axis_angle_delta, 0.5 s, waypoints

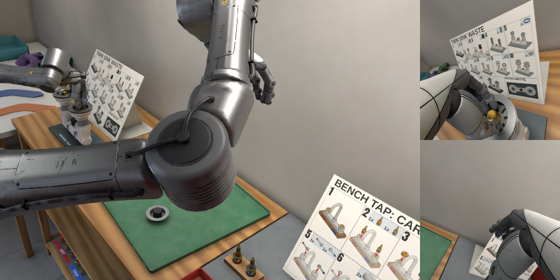R 669 -141 489, 0 0 -100, 100 0 0, 104, tips 9 -10 133, 25 112 135, 7 113 135, -11 113 131. L 438 589 192, 1 -1 -100, -50 -86 1, 19, tips 16 -32 134, 26 -67 136, 7 -68 136, -11 -43 71. Base. Camera 239 -785 843, 42 75 -51, 88 -46 5

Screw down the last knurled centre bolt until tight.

right position: -0.1 0.1 0.1
left position: -0.1 0.1 0.0; rotation: 0.06 0.04 1.00 13.5; gripper: 0.0; thumb: 0.1 -0.7 0.0; index: 0.0 0.7 0.0; middle: 0.0 0.6 -0.1; ring: 0.0 0.0 0.0
